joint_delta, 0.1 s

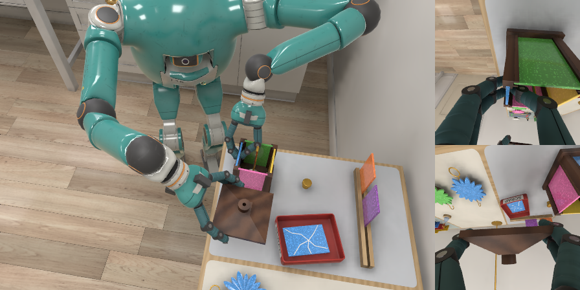R joints 109 32 -27 58 77 -80 -117, 715 22 977, 29 66 -69, -92 40 0, 110, tips 0 -65 145, 12 60 146, -12 63 147. L joints 138 74 -95 127 -102 59 156, 522 91 897, 47 -26 -84, 41 91 -5, 0, tips 0 10 145, 12 -7 146, -12 -7 146. Torso joints 330. Base. Camera 1018 -67 1691, -55 11 -83, 17 98 1

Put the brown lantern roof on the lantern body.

R500500500501500500500485t500533502i500477503m500471502 L504505502504508504496503t500503500i500497500m500497500 B500500500
